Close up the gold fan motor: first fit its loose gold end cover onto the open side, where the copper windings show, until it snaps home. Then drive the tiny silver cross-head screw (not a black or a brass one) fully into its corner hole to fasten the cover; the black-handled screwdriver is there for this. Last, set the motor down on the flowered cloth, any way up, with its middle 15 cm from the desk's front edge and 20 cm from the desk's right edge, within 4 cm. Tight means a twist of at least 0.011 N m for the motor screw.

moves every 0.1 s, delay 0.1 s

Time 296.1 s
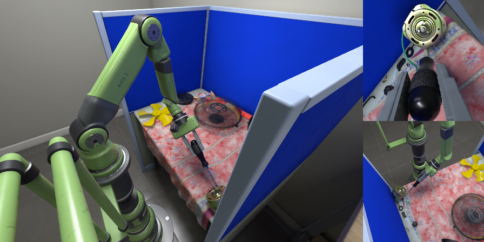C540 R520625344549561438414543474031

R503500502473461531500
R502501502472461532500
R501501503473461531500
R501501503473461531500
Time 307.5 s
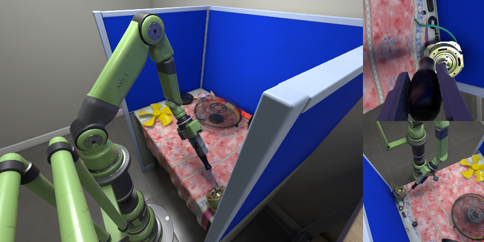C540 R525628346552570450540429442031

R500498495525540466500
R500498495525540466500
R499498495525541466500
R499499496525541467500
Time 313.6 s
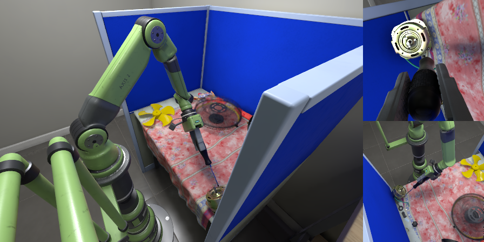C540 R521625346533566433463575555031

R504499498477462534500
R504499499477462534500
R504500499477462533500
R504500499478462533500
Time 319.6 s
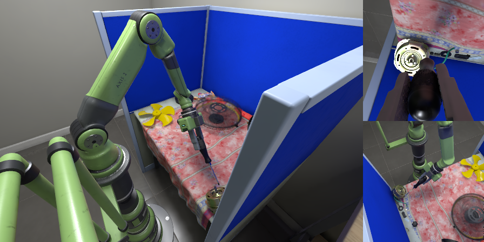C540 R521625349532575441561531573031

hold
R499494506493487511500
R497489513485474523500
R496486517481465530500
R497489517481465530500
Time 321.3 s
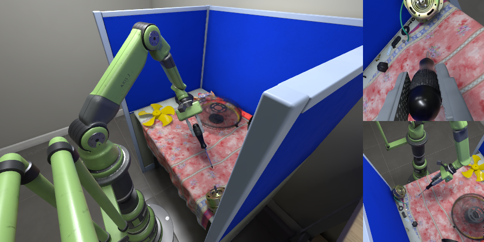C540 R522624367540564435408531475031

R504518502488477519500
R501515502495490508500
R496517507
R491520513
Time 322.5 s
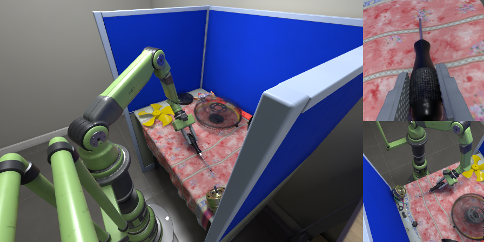C540 R517650378544564437418501443031

R498520503
R498516503
R499511502
R499507501
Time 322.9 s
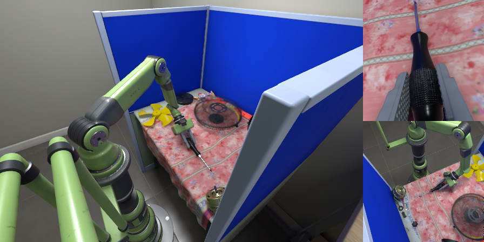C540 R516658380544564437417501444031

hold
R500502500500500501500
hold
hold
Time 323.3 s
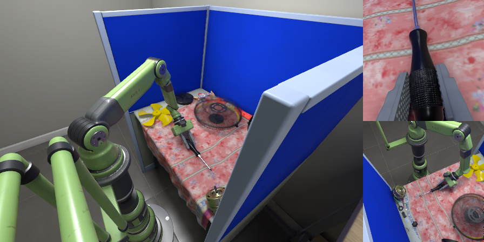C540 R515660380544564437417500444031

hold
R501500500501500500521
hold
hold
hold
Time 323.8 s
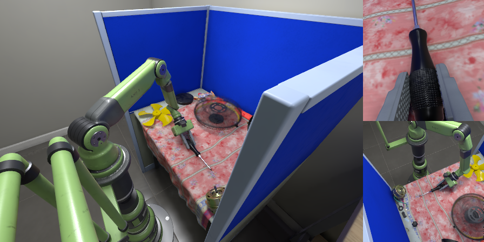C540 R516660380544564437417500444034

hold
hold
hold
hold
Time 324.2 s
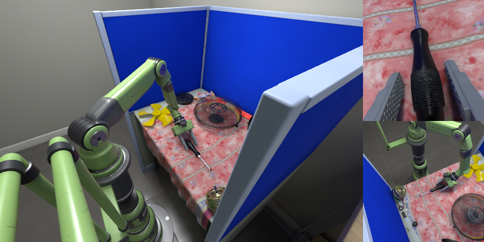C540 R516660380543564437417500444052

hold
R499486501
R499473499500500500506
R502468488500501501500
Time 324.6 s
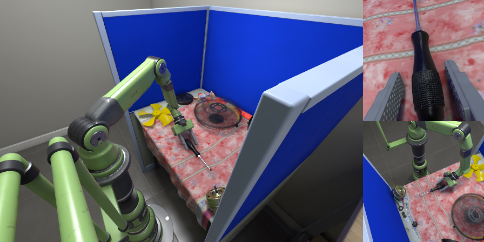C540 R515657380544564437417501444052

R507474472500503501517
R512480456501504501500
R515483445501504500521
R517485441501504501500
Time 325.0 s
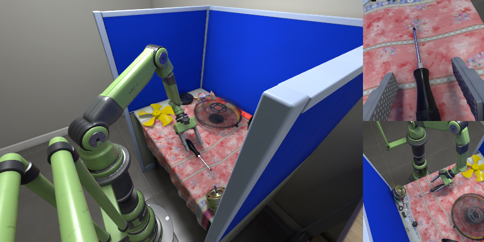C540 R519647368540566436415500447071

R517485439501505501514
R517485439501505501500
R517486439501505500514
R517486440501505500500
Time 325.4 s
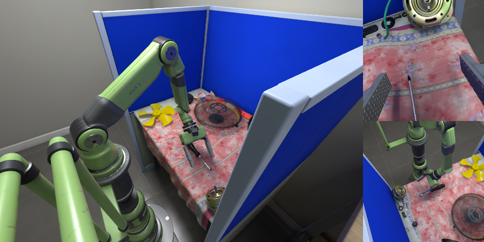C540 R525642344535567435412500452092

R516488443501505500506
R514496452
R511504461500502500500
R508513470
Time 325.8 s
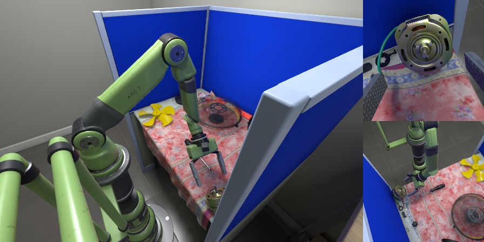C540 R531638324532569434410500457103

R507516477
R504512487
R502505495
hold
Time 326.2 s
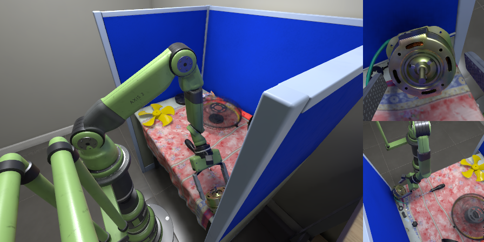C540 R534643316531568434410500457103

hold
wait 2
R503506495500499500500
R506511490
R507514488
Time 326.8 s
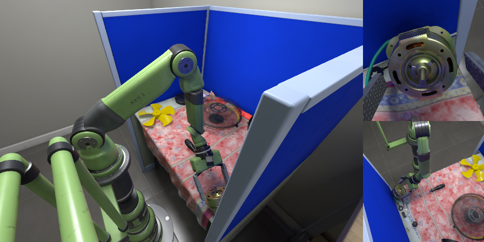C540 R534645315532568434410500457103

R507512489
R505511490
R505509490
R503506494
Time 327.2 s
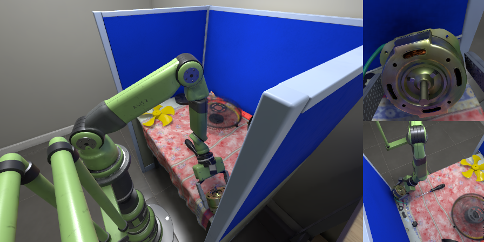C540 R537649310532568434410500457103

hold
hold
R500500500500500500460
R500500500500500500460
R500500500500500500460
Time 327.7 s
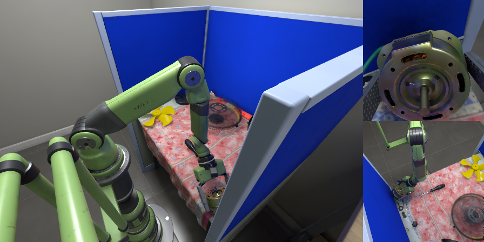C540 R538650309532568434410500457103

hold
R500500501500500500490
R500500501500500500490
R500500501500500500490
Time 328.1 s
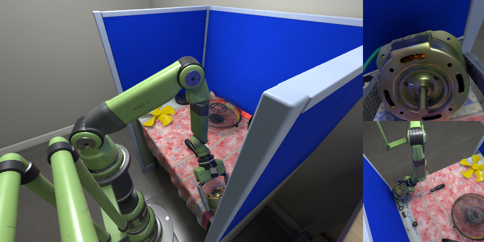C540 R537650309532568434410500457100

R500500500
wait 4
R498498503500499500500
R497495505500497500500
R498494507500492500500
R502493506500488500500
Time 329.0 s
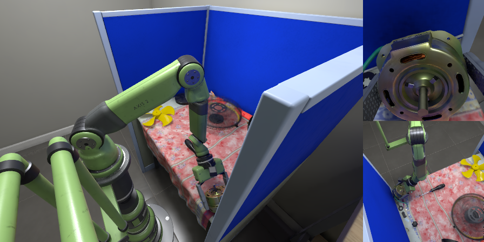C540 R537650310533569436411500454100

R504495506500484500500
R504494506499483499500
R505496505499482499500
R508497504499482499500
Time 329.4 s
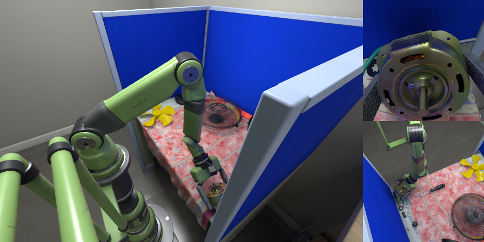C540 R538649313547569444423500436100

R511500502499482500500
R511501502499483500500
R508501500499488500500
R506501498
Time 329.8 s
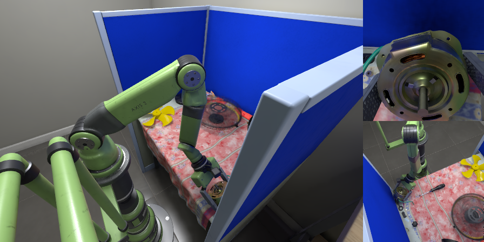C540 R542650314558569457441500420100

R504501497
R503500497500500499500
hold
hold
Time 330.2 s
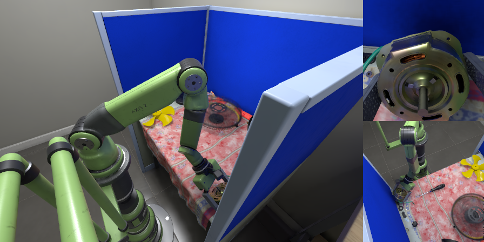C540 R544650313560569458443500418100

hold
R500500499500500500510
hold
R499499500
R495495504
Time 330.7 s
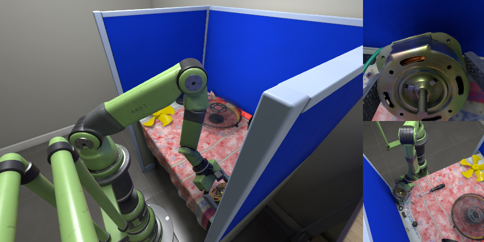C540 R544650312560569459443501418104

R490489508
R485484511
R483482512
R488487508
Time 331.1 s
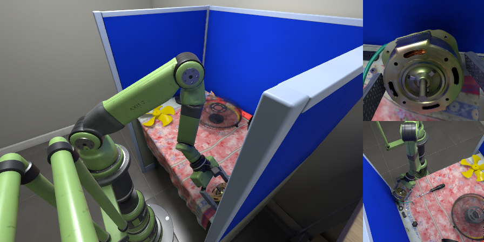C540 R540646315560569459443500418104

hold
R499500500
hold
hold
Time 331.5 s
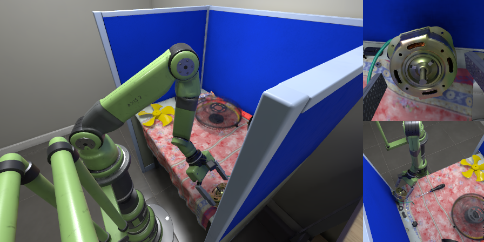C540 R537643317560569459443500418104

R490491509
R481483520500501500490
R478486535499504499500
R482498544499508499479
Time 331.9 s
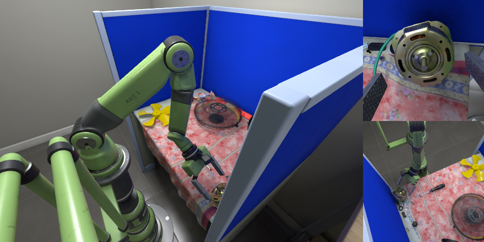C540 R533639322559569458442500418104

R484507551499510499500
R485510553499510499478
R485511555499510499500
R485512556499511499489
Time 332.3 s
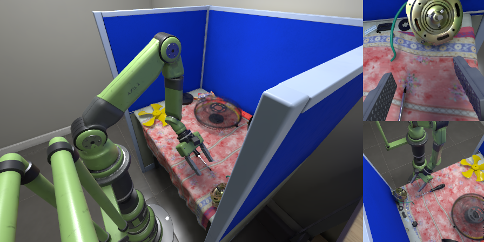C540 R526641341555567450432500426073

R484512555499511499500
R484512555499511499486
R484512554499511499500
R485512553499510500500
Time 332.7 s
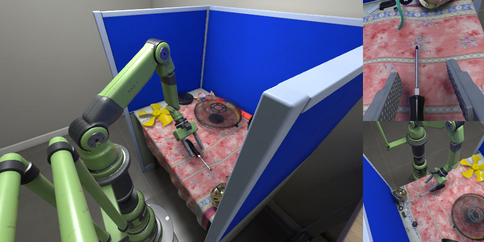C540 R520646363548565441422500437052

R487513545500507500500
R490514535
R495510520
hold
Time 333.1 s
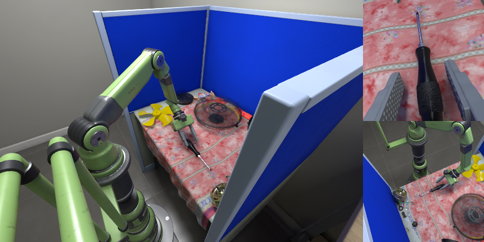C540 R515651380543564437417500444052

R501500501
hold
R500500500
R500506499
R501515498
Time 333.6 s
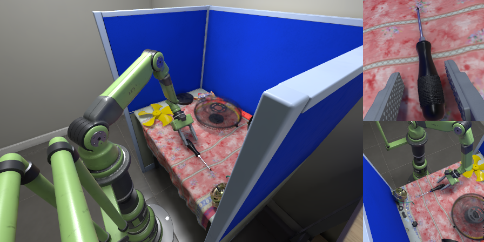C540 R515652381543564437417500443052

R502521498
R502520498
R501515499
R500508499
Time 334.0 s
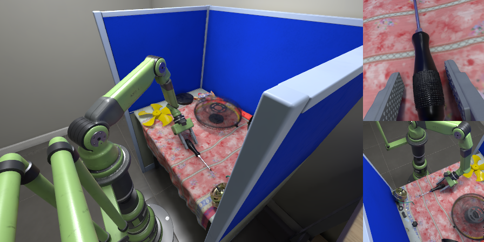C540 R515659380543564437417500444052

R500504500
hold
R500500500500500500460
R500499500500500500460
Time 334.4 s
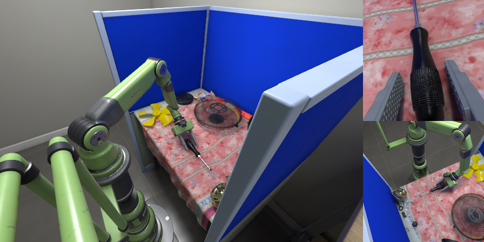C540 R515660380543564437418500443052

R500499500500500500460
R500500500
R500500500500500500460
R500500500500500500468
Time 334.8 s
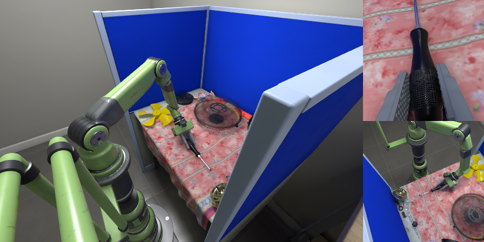C540 R515660380543564437418500443032

hold
hold
R503486493504506494500
R506472487509514487500
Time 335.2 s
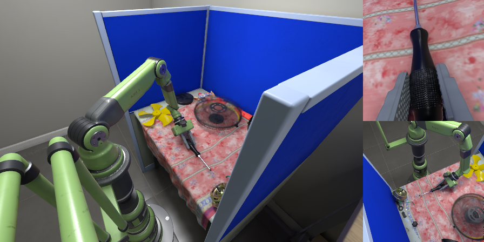C540 R515660380543564437417500444031

R508467483517526476500
R507471483522534467500
R507473483526539462500
R507471483526540461500
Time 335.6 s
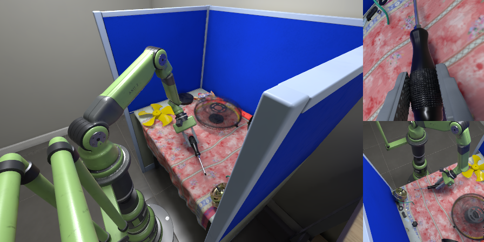C540 R518648374543565437411541481031

R508466483527541461500
R508462483527542461500
R507462484527541461500
R507463483526542461500
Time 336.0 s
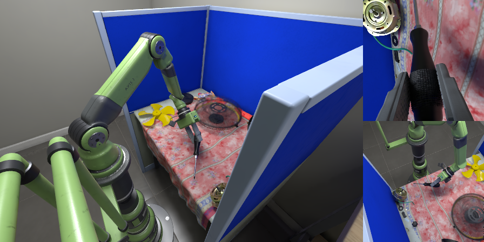C540 R522635367543566438450574545031

R507467483526542461500
R508472483526542461500
R507480483526542461500
R508486483526542461500
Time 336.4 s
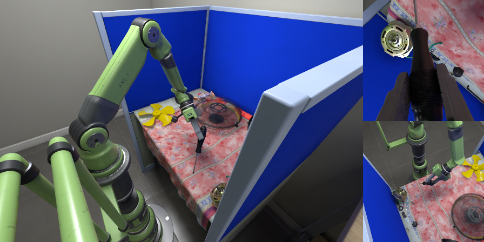C540 R524623360542566438524558578031

R508496483526542461500
R507503485525539464500
R504508490517526476500
R501508496507511489500
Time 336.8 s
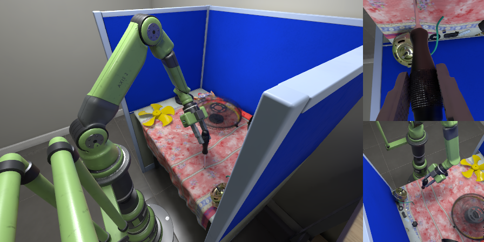C540 R527621354542567439580505560031

R498507502
R495505507
R492506513
R488509518
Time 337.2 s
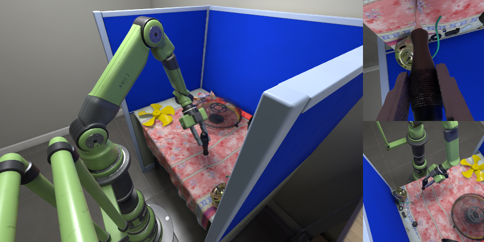C540 R526624355543566438583500556031

R485512522501500501500
R484514524
R484517524
R485518522
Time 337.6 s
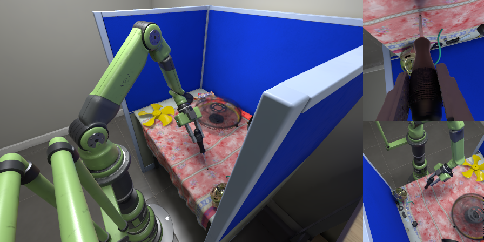C540 R521628363543566438583500556031

R487519520
R488519518
R490518515
R492515512
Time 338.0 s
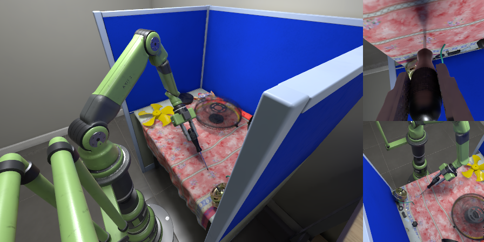C540 R515635371542566438583500556031

R495511508
R497507505
R499504502
R499502501
